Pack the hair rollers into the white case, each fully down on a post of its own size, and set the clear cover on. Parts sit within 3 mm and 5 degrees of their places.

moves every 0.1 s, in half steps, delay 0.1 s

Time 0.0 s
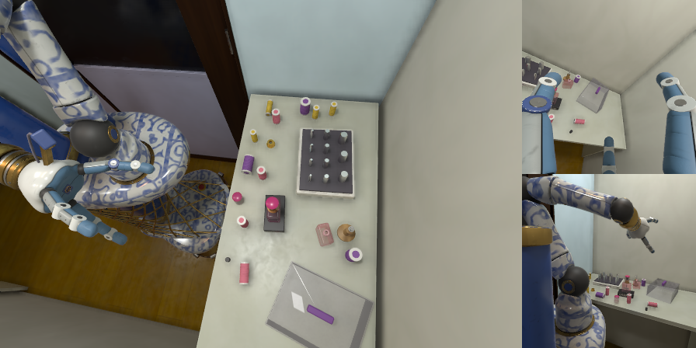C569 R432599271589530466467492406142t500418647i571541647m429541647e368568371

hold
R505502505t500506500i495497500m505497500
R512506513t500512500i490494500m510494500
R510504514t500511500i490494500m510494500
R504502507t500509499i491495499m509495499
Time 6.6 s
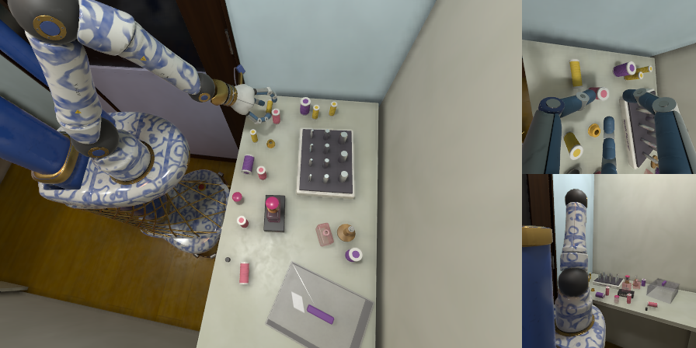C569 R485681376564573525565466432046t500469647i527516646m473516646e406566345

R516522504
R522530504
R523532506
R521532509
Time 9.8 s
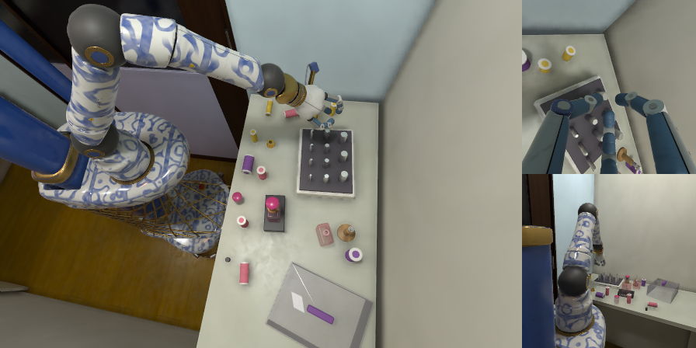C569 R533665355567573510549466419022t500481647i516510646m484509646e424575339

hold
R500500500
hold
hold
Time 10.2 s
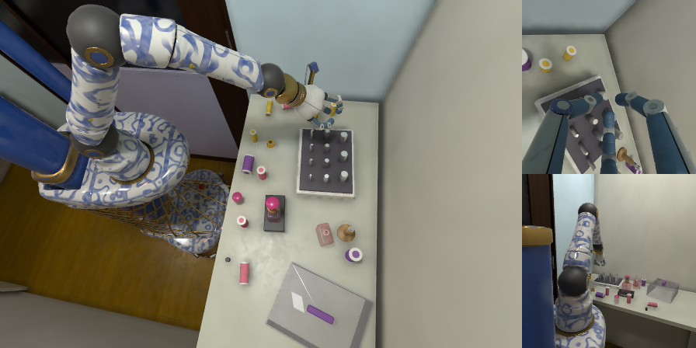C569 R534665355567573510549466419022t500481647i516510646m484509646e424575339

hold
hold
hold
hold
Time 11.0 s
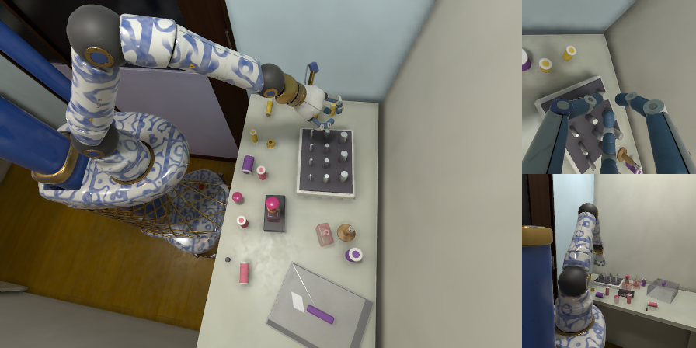C569 R534665355567573510549466419022t500481647i516510646m483509646e424575339

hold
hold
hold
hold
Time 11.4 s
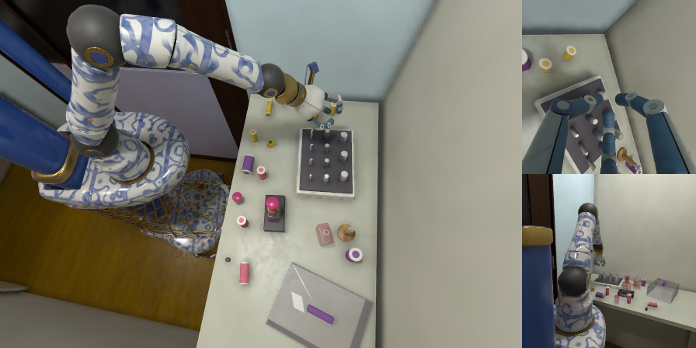C569 R534665355567573510549466419022t500481647i516510646m484509646e424575339

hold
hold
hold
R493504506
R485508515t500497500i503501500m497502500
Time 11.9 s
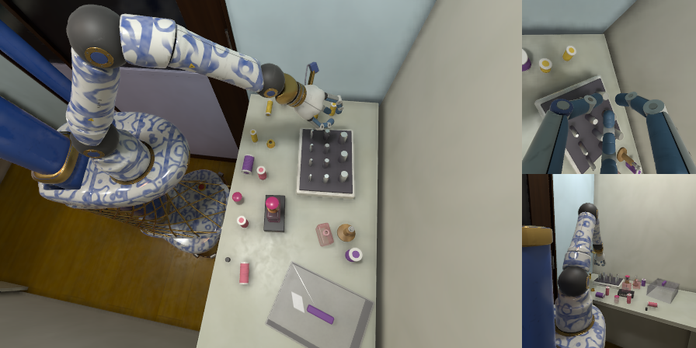C569 R533666355567573510549466419022t500481647i516510646m484509646e424575340

R470516527502498499500t500491500i508504500m492505500
R456526537504496499500t500491500i508505500m492505500
R445534549508496498500
R438540559510494497500
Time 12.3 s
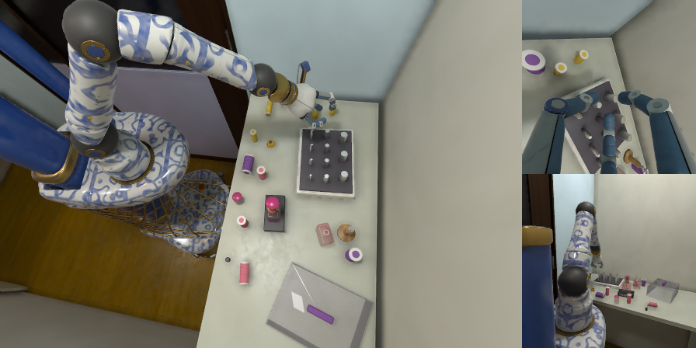C569 R526670362568573513550468420038t500472647i523513646m477514646e421573343

R434544562512492497500t500499500
R434544560512492499500
R432544561514490498500
R434542562516488498500
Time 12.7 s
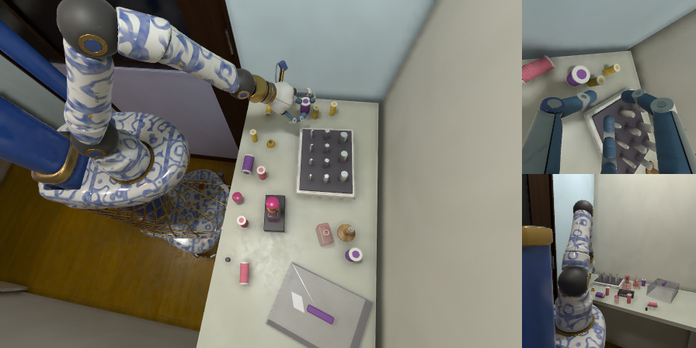C569 R511680376568570523554473420042t500471647i525515646m475515646e420573344

R436542560518488499500
R435542558518488499500
R445536549518488499500
R457528539516490500500
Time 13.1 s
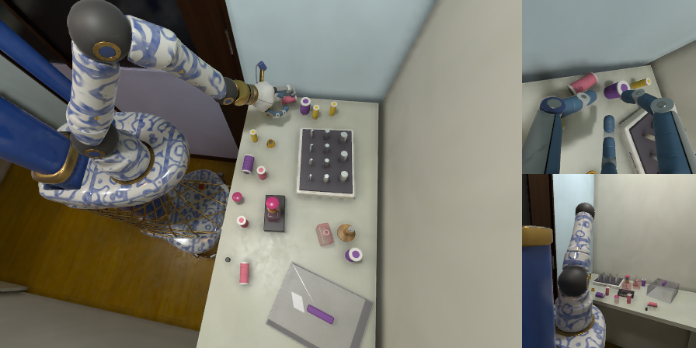C569 R496689390566564539561484422042t500471647i525515646m475515646e426577343

R472518527511492501500
R482512516506494500500e509510504
R491506507e505504505
Re502502501
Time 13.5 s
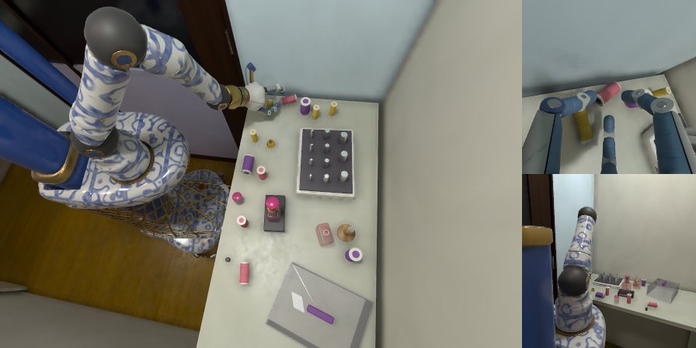C569 R491692395565562545564488424042t500471647i525515646m475515646e428579343

hold
hold
R510508499500502500500
R520518498
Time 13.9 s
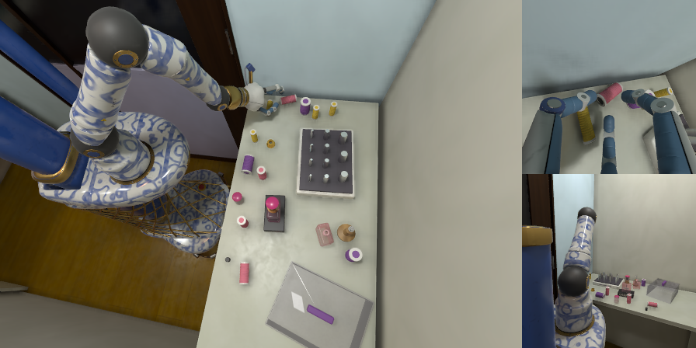C569 R492693395565561545564489424042t500471647i525515646m475515646e429580343

R524524504
R523524508
R522522512
R520520513t500502500i499499500m501499500
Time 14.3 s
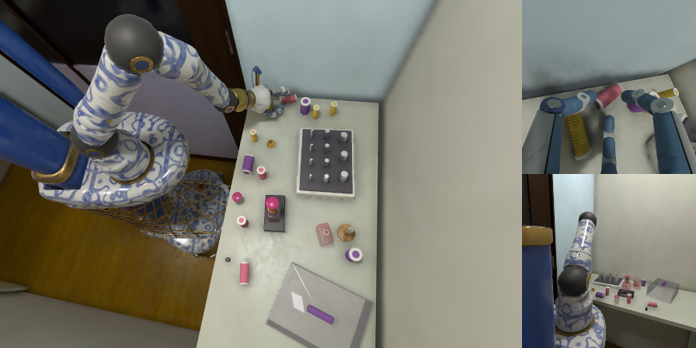C569 R497698396565562545563489424042t500471647i525515646m475515646e434585344

R513514511t500503499i496498499m504498499
R508510506t500501500i499499500m501499500
R505504503t500503499i497498499m503498499
Rt500500501i501500501m499500501
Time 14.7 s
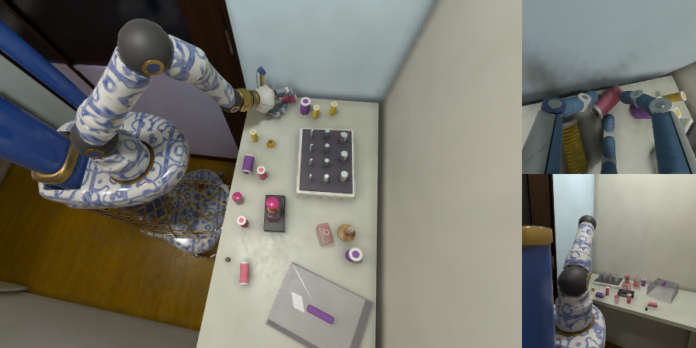C569 R500700398565562545563489423037t500473646i523513646m477513646e436588346

hold
Rt500501501i499499501m501500501
Rt500505500i496498500m504498500
R500500500t500506500i495497500m505497500
Rt500506500i495497500m505497500
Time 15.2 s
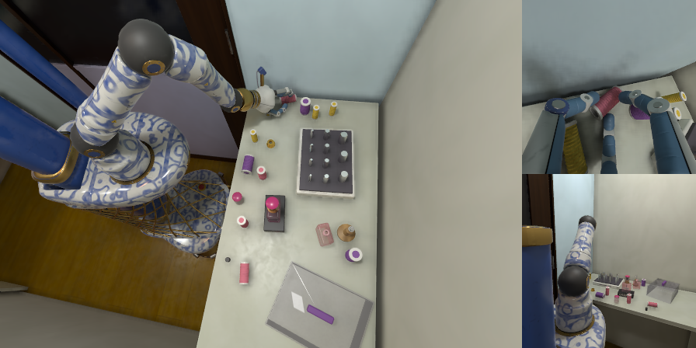C569 R500700398565562545563489423031t500477647i520512647m479512647e436588346

Rt500502499i498499499m503498499
Rt500505497i495497497m506495496
Ri495497497m507494496
Rt500507498i494497498m507494497
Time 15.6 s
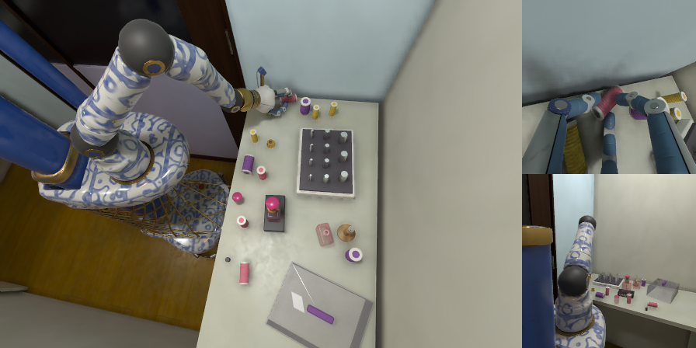C569 R500701398565562545563489423024t500479646i514508644m482512646e436588346

hold
hold
Rm505492497
hold
R500496492500502500500
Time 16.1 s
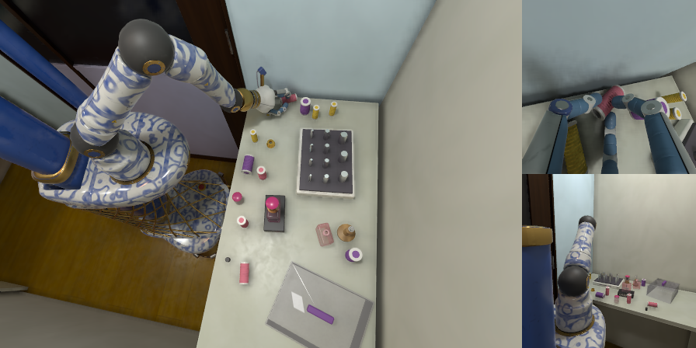C569 R500701398565562545563489423021t500479647i511507644m482513647e436588346

R497494482500504500500
R493492469500508500500
R492490457500514500500
R488492451500528500500
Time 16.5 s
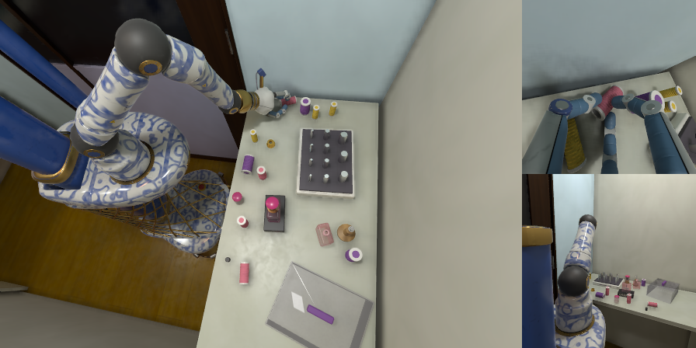C569 R499699392568562540558489420021t500479647i511507644m482513647e434585344

R488496449500542500500
R489498453500550500500
R489502460500554500500
R492506473500546500500
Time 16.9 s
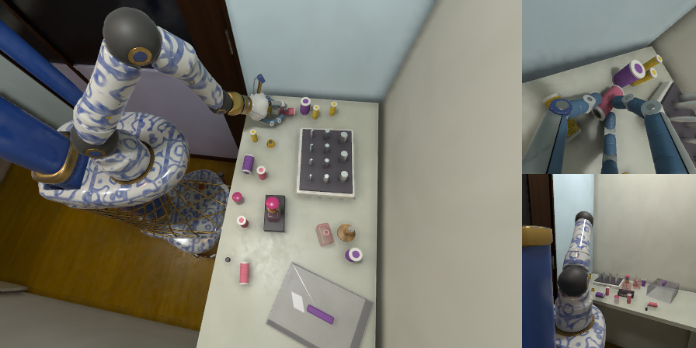C569 R497699382576562519532490406021t500479647i511507644m482513647e430583352

R496508485498532501500t500504498m504494498
R498506494498516501500t500501499m501498499
R498506499t500499500m499500500
R499504498500502500500t500499500i501501500m499501500
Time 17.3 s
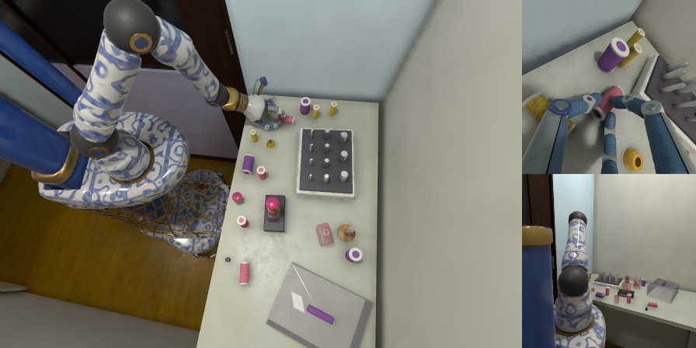C569 R496700378579562504513489402022t500478647i511507644m481513647e429584357

R500502500t500498500i502501500m499501500
Rt500498500i503502500m498501500
R500500500t500495500i507504501m495502500
Rt500494500i510506502m495502500
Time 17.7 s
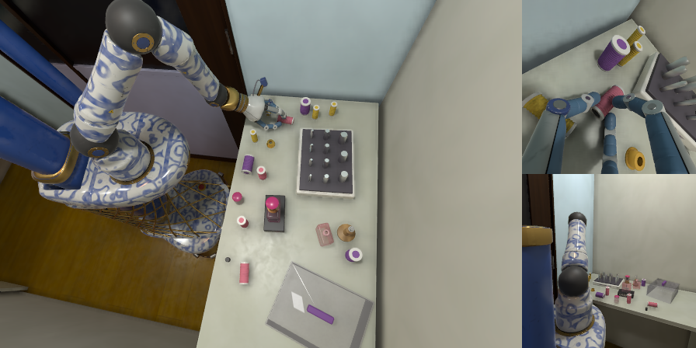C569 R496701378579562503513489401027t500476647i513508644m479514647e430585357

Ri510505503m496500500
hold
R500498500i504502501
R500488500
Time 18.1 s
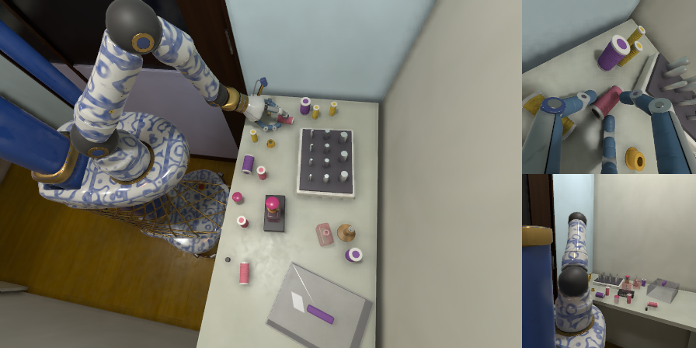C569 R496701378579562503513489401041t500471647i524513647m475515647e430585357

R500476500t500498500i503502500m499501500
R502460499504498505500
R506450498505494511500t500499500
R509458495510490520500
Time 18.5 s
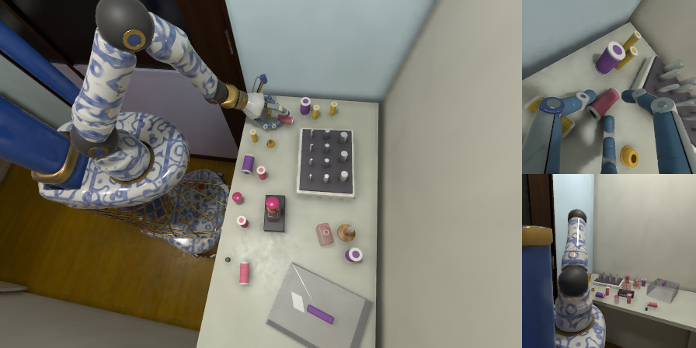C569 R496694378577564505514491401045t500469647i526515647m474515647e424578353

R513474496514488527500
R517486495514488534500
R517494495512488534500
R517498495510488535500
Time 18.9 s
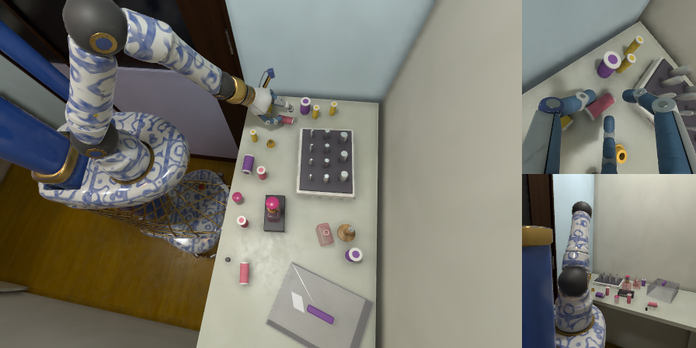C569 R499690378559579519524505403046t500469647i527516647m474516647e421574344

R519500495506490536500
R520502497502494537500
R520506498498496536500
R520510497491498536500e530536539
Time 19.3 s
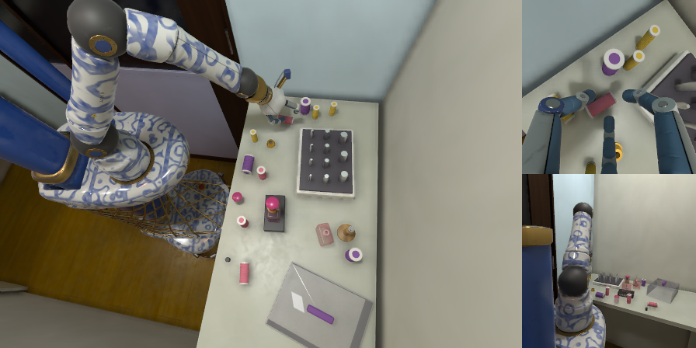C569 R502690377537590523526514405046t500469647i527516647m474516647e424577349

R520510497487500535500e536544538
R518510497483500534500
R516512500480502531500
R515512500479502522500
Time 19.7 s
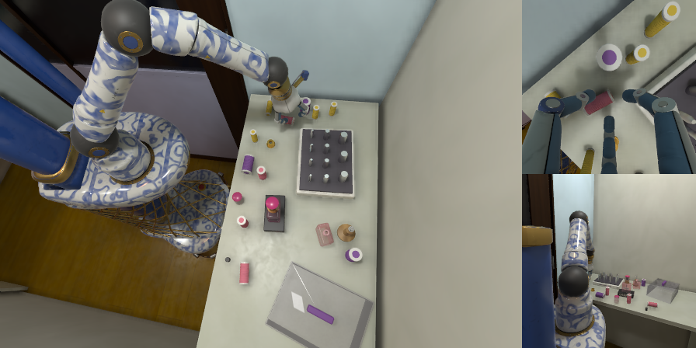C569 R506693376513598513524510403046t500469647i527516647m474516647e432588358

R511508501482502516500
R506506500486502510500
R504504499491502507500
R502502499
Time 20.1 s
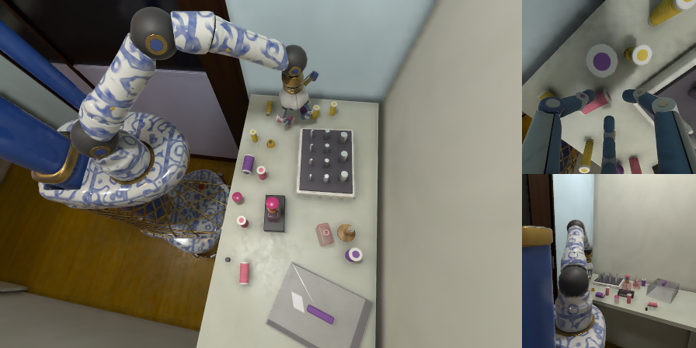C569 R508695375501600500521500402046t500469647i527516647m474516647e436595363

hold
hold
R499516502
R499532502501500502500
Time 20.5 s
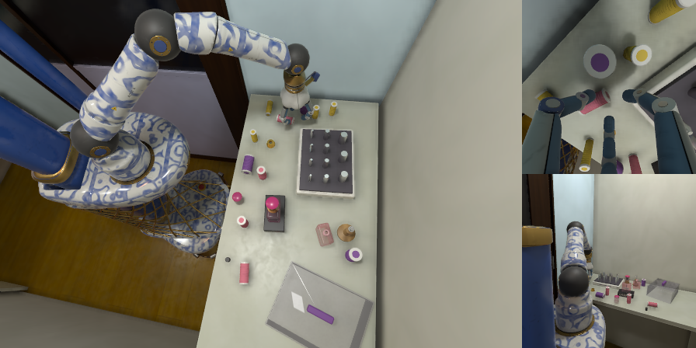C569 R508695376501600500521500402046t500469647i527516647m474516647e436596363

R501536502
R500532500t500504500i498499500m503498500
R498524501t500503499i497498499m504497499
R498514501t500506498i492496498m508495497
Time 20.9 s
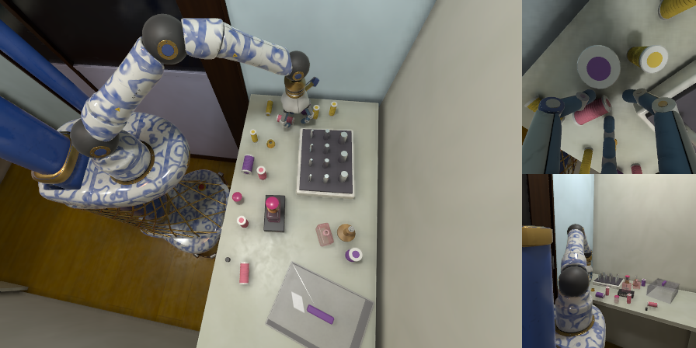C569 R508703376500600500521500402041t500472647i526515646m476514647e439600364

Rt500501500i499500500m501499500
Rt500503499i497498499m503498499
Rt500505499i496497499m505497499
R500500500m506497498
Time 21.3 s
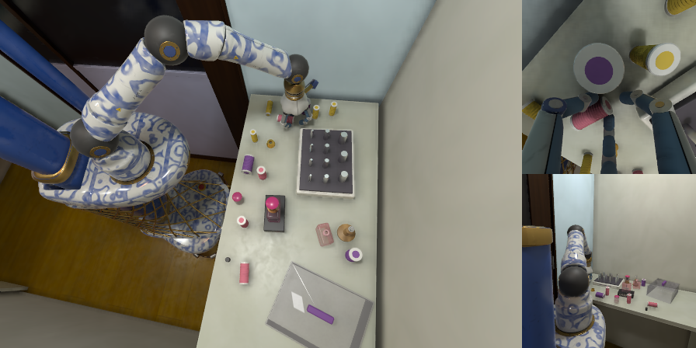C569 R508704376500600500521500402034t500475646i522513645m479512646e439600364

Ri496498499m505497498
Rt500504499m504496498
R499500498i498499499
Rt500504499m504495499
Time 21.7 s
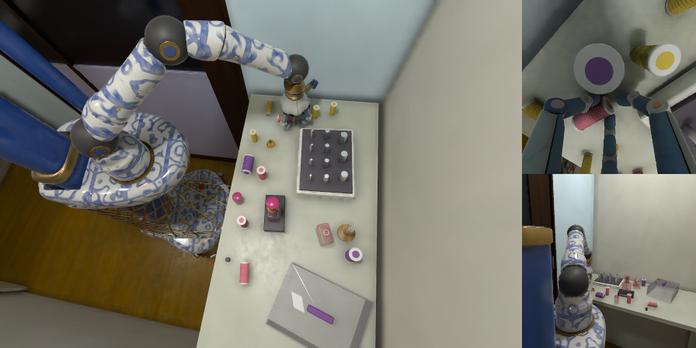C569 R508704376500600500521500402028t500477646i518510644m482512645e439600364

R500500500
R500498500
R500490500
R502478499499500498500
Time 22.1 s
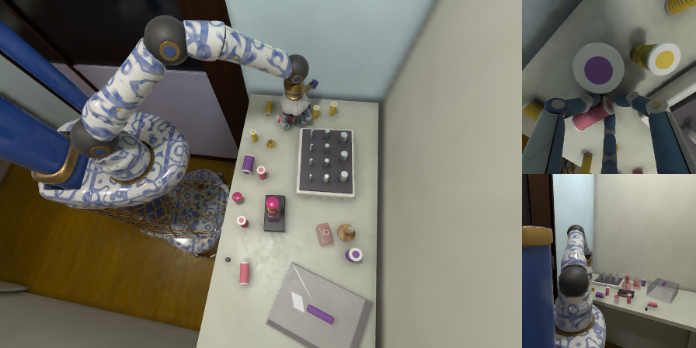C569 R508703376500600500521500402027t500477646i517510644m482512646e439600363

R507460494502496491500
R511448489502494485500m503494498
R518442484502492477500
R524444483502490470500
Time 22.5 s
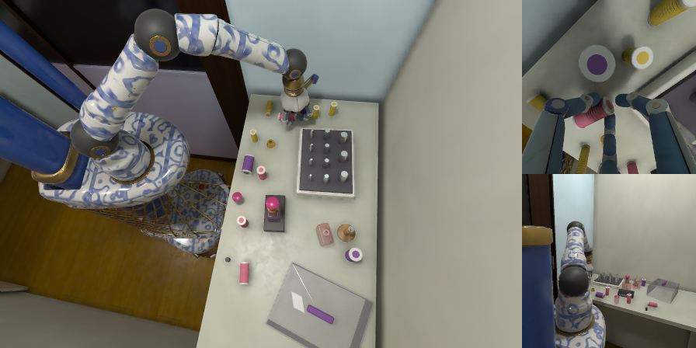C569 R510694374509600501524499403027t500476646i517510644m482512646e433591361

R526448480502488468500
R525452478501488466500
R523456479499488467500
R525458478499488467500
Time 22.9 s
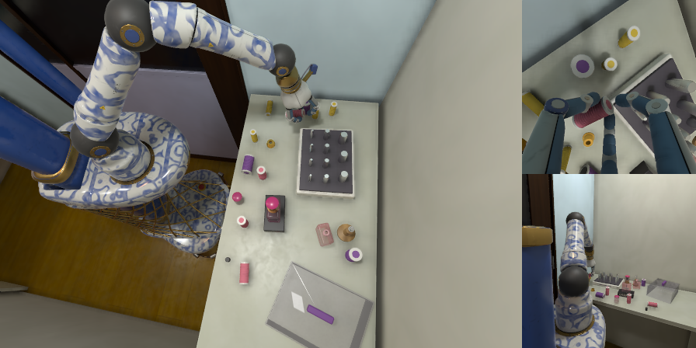C569 R516683370532595504532493405027t500476646i517510644m482512646e426582357

R526462480499488467500
R525464478497490468500
R525466478497490468500
R528468480497490468500
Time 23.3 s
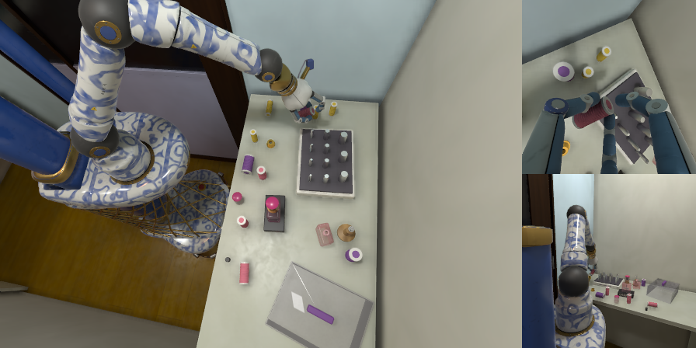C569 R523675366554584507537484408027t500476646i517510644m481512646e422576352

R527470478497490466500
R525472478495490466500
R525476478495490466500
R528478480495492466500
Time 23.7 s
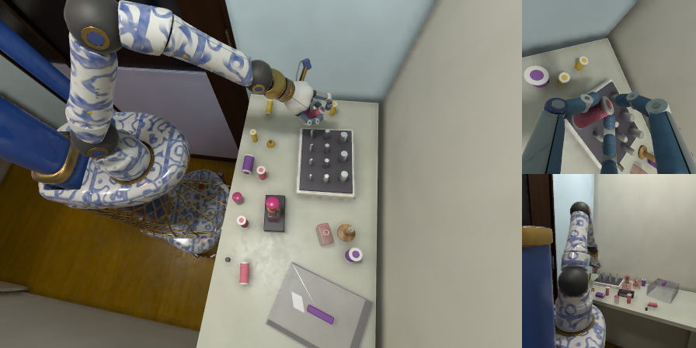C569 R529668361573568509538471412027t500476646i517510644m481512646e421574345

R528480480495492466500
R524486481495492468500
R520496482496494472500
R517506487496496478500
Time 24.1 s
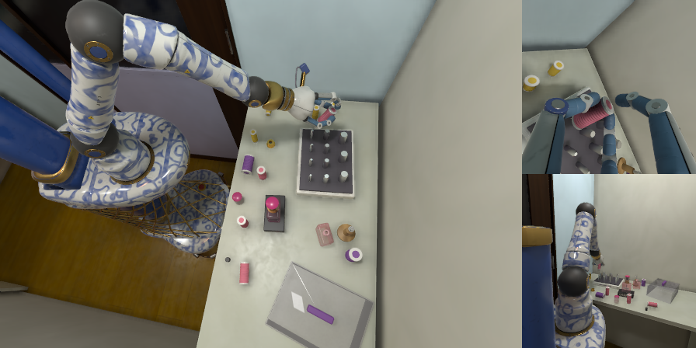C569 R535664357586549511535459416027t500476646i517510644m481512646e425576340

R512512492498498486500t500505498m503494497
R505516495498498492500
hold
R500504500
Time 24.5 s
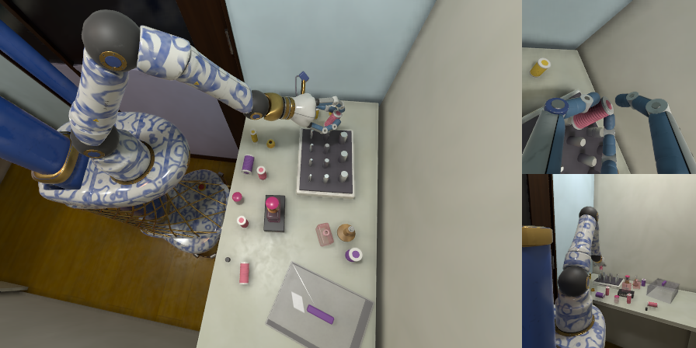C569 R537666355590541512532454417027t500477646i517510644m481511646e428579340

hold
hold
R499512498502500493500
R497524497505500488500
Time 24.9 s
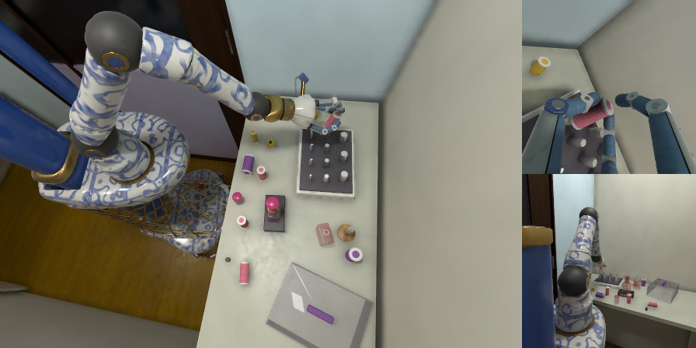C569 R537667355591539513531454417027t500477646i517510644m481511645e429580340

R499526498504500491500
R499520498
R499516498
R498512499
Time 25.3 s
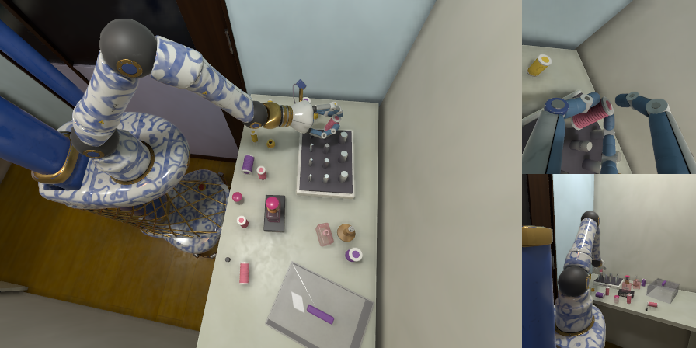C569 R537672355593535513529454416027t500477646i517510644m481511645e433583340

R493510498
R489508497
R486510496499500504500
R487512497499500511500
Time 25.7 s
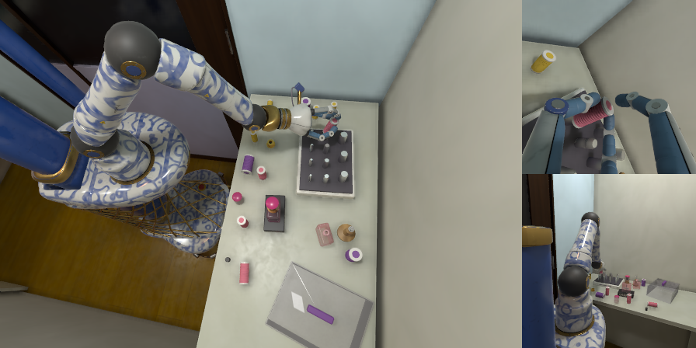C569 R535674354592536513530454416027t500477646i517510644m481511646e433584340

R491516498498500521500
R498520499495500528500
R502520499495500533500
R502522501495500533500t500503499m503496499
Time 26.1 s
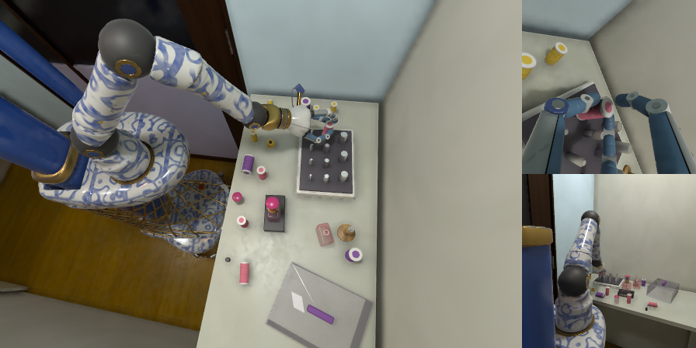C569 R534679354584553512538458418027t500477646i517510644m480511646e432582339

R502518499495500528500t500501500m501499500
R502516499498500521500t500499500m499500500
R502512499499500513500t500499500i501501500m499500500
R500508500t500499499i502501500m499500499
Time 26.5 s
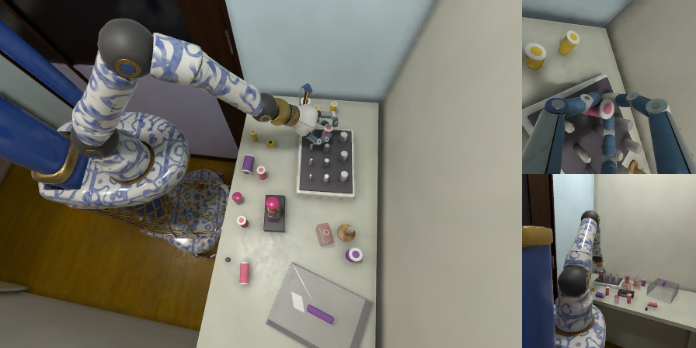C569 R534683354575566511544463418029t500476646i517510644m479512646e433583339

hold
Rt500499500
hold
hold
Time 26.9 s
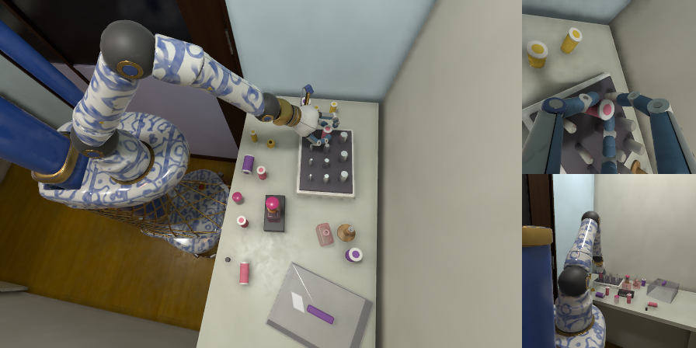C569 R534684354574566511545463418032t500475645i518511644m479512645e433583339

R500488500
R501476502t500497500i503502500m497501500
R497466505t500492501i509505502m492505501
R491462511500498500500t500492501i510506502
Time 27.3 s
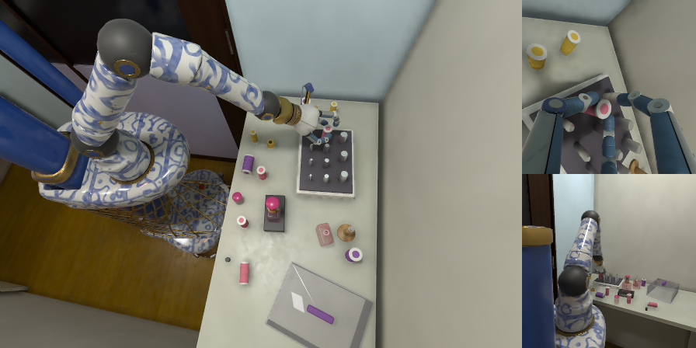C569 R534679355574566511545463418038t500471646i521512644m476514646e430581339

R478470527500494500500i508505502m494504501
R467484545499490498500t500497500i505503501
R453504563499488496500
R444520574501484496500
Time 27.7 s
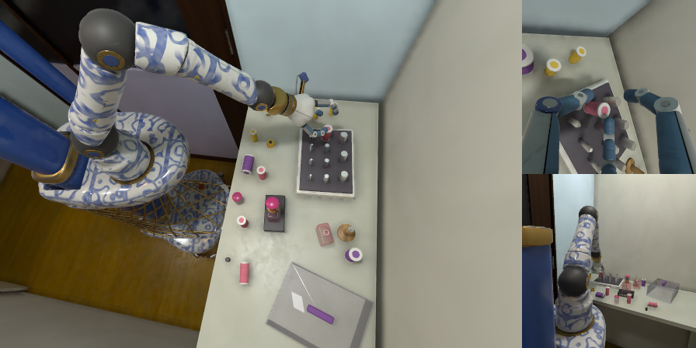C569 R527676364574565515549462422053t500465646i529517646m470517646e425577342

R441530577501484498500
R444532574501484498500
R450532566499484498500
R462528550499488498500
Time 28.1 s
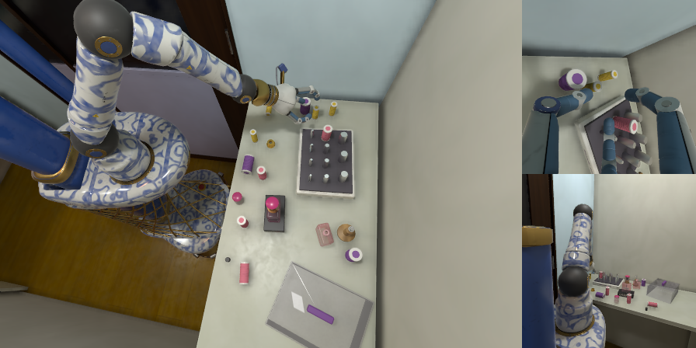C569 R515682380573564525558461428054t500465646i530517646m470517646e424577348

R474520534500492500500
R483512521500494500500
R492504508
hold
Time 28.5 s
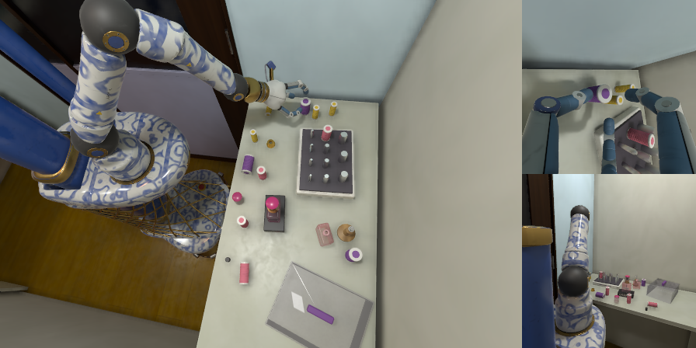C569 R511685385572563528561461431054t500465646i530517646m470517646e425578350

hold
hold
R516510506e511512511
R530522510e525524516
R534528511e529530513
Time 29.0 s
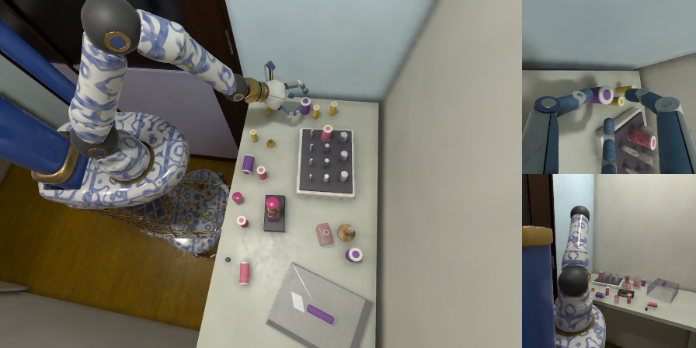C569 R513687386572563528561461431054t500465646i530517646m470517646e427580352

R532524510t500502500i499499500m502499500
R521516509i498499500
R512508505t500504499i495497499m506497499
R505504503t500504500i497498500m503498500
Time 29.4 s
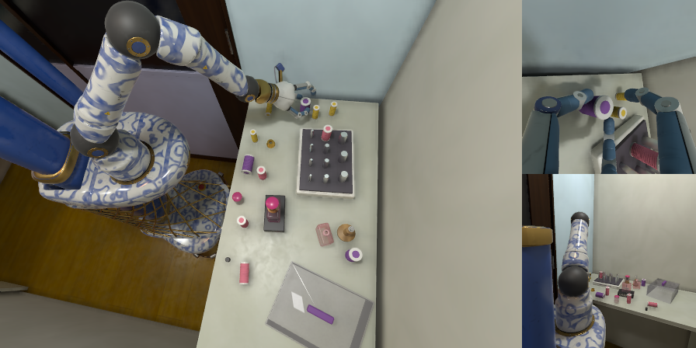C569 R519692389572563528561461431049t500467646i528516646m472516646e431585354

Rt500508500i493496500m507496500
R501500502t500509501i496497501m503498501
Rt500499500m499500500
Ri496498501
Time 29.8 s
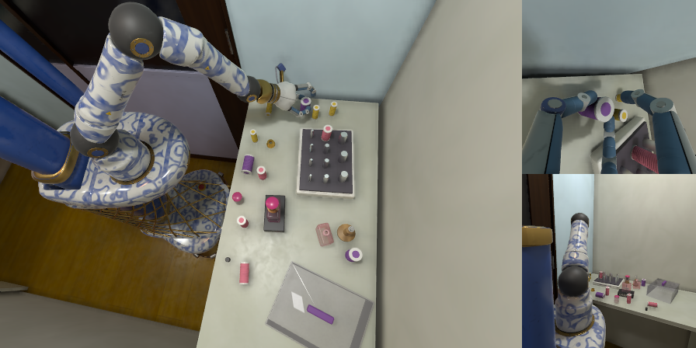C569 R519692389572563528561461431039t500473647i523513646m475516647e431585354

Rt500504499i497498499m506495498
R500498500t500509498i494497497m510494497
R500488500
R500474500
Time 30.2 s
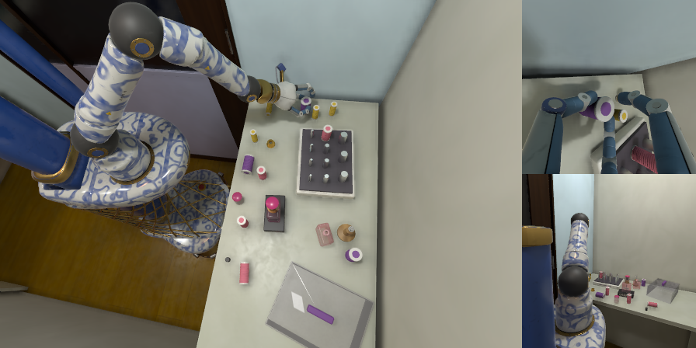C569 R519692389572563528561461431034t500473647i518510645m478515646e431585354

R499452498m505492498
R502432493500502500500
R513422480500504500500
R527420463500508500500
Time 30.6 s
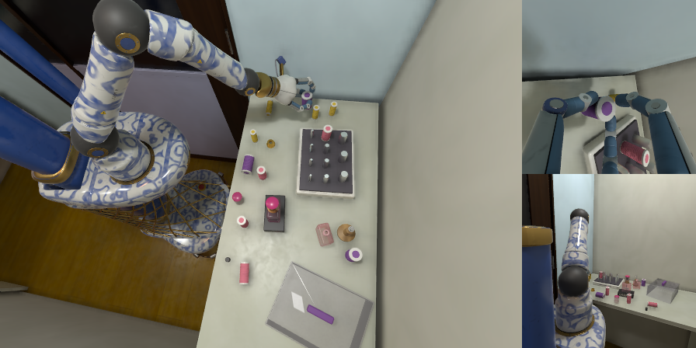C569 R520680388573563527560461430032t500473647i516510644m478516647e424578350

R542430442501512502500
R551442430502514499500
R557456422502516499500
R560466419500518500500
